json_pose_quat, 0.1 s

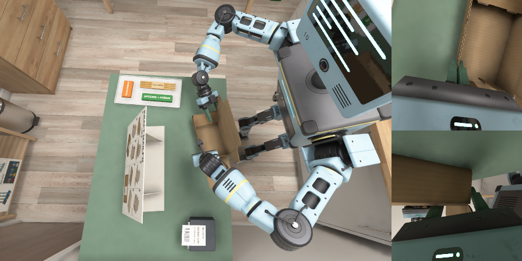R 411 -45 903, -30 81 -50, -84 -47 -26, 58. L 511 134 895, 4 -38 -92, -100 -7 -1, 3. Base. Camera 607 261 1770, -9 -27 -96, -99 15 5
{"right": {"position": [0.411, -0.045, 0.903], "rotation": [0.344, -0.777, 0.383, 0.363], "gripper": 0.058}, "left": {"position": [0.511, 0.134, 0.895], "rotation": [0.129, 0.716, -0.670, 0.147], "gripper": 0.003}, "base": [0.000, 0.000, 0.000]}

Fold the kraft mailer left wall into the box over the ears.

{"right": {"position": [0.414, -0.043, 0.894], "rotation": [0.343, -0.775, 0.384, 0.366], "gripper": 0.053}, "left": {"position": [0.510, 0.134, 0.889], "rotation": [0.133, 0.712, -0.676, 0.140], "gripper": 0.001}}
